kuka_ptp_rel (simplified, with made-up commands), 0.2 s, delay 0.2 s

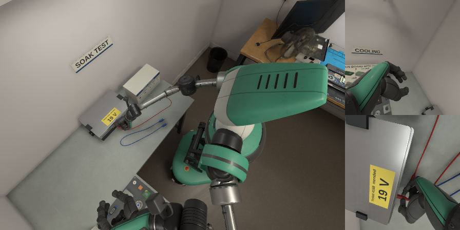R joints 69 -3 -80 48 -126 48 3, 637 154 58, 63 70 -33, -13 -33 -94, 0, tips 16 37 105, 18 56 108, 6 45 63, -10 43 56, -22 42 51. L joints 87 118 -24 125 92 -84 103, 314 444 585, 78 -26 -57, -32 -95 0, 18, tips 15 -30 125, 23 -64 125, 6 -64 125, -10 -40 66, -21 -39 60. Torso joints 285. Base. Camera 196 362 1059, 12 -39 -91, -92 -38 4

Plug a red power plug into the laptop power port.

R: PTP_REL {A1 1.12, A2 1.14, A3 -2.46, A4 1.90, A5 1.27, A6 -0.39, A7 1.90}
R: GRIP(10.8)
R: SET_thumb({thumb_x -0.8, thumb_y -13.9, thumb_z 5.5})
R: SET_index({index_x -1.8, index_y 13.2, index_z 4.3})
R: SET_middle({middle_x 0.0, middle_y -1.6, middle_z 4.8})
R: SET_ring({ring_x 0.1, ring_y -1.1, ring_z 5.1})
R: SET_little({little_x 0.3, little_y -1.5, little_z 3.5})
L: PTP_REL {A1 0.20, A2 0.13, A3 0.04, A4 0.01, A5 0.17, A6 -0.07, A7 -0.10}
L: GRIP(18.7)
SET_base({forward 0.3, left -0.1, turn_left -0.01})
